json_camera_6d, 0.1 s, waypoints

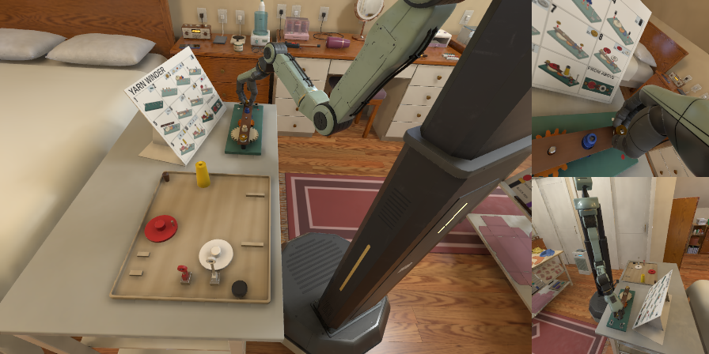R -83 -338 1124, -6 71 70, -75 -50 44, 16, tips 16 38 148, 30 69 148, 8 77 150, -13 51 68. Base. Camera 630, 5 -71 -70
{"arm": {"position": [-0.083, -0.338, 1.124], "rotation": [-0.664, 0.497, -0.559, -0.745, -0.497, 0.445], "gripper": 0.016, "thumb": [0.016, 0.038, 0.148], "index": [0.030, 0.069, 0.148], "middle": [0.008, 0.077, 0.150], "ring": [-0.013, 0.051, 0.068]}, "base": [0.000, 0.000, 0.000]}

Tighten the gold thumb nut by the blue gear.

{"arm": {"position": [-0.083, -0.341, 1.127], "rotation": [-0.944, 0.193, -0.266, -0.324, -0.679, 0.658], "gripper": 0.000, "thumb": [0.025, 0.066, 0.137], "index": [0.028, 0.063, 0.146], "middle": [0.007, 0.060, 0.143], "ring": [-0.013, 0.051, 0.067]}, "base": [0.000, 0.000, -0.001]}
